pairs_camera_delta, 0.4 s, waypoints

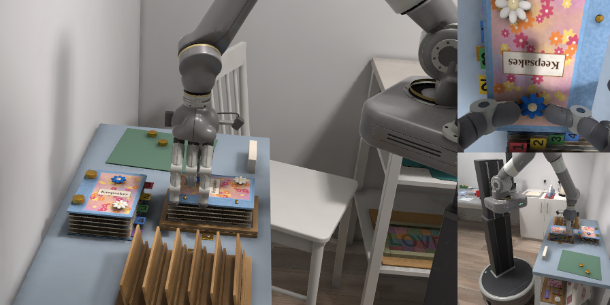R -80 56 1621, -7 91 41, -3 41 -91, 25, tips 0 -27 158, 30 95 176, 0 22 160, -30 95 176. Base. Camera 866, 7 -89 -45

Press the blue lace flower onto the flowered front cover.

position x=-1 y=+5 z=+2 rotation rx=+0.0 ry=-0.1 rz=+0.1 grip=+4 thumb thumb_x=+0 thumb_y=-3 thumb_z=+0 index index_x=+0 index_y=+0 index_z=+0 middle middle_x=+0 middle_y=+2 middle_z=+0 ring ring_x=+0 ring_y=+0 ring_z=+0 | base forward=+0 left=+0 turn_left=+0.0
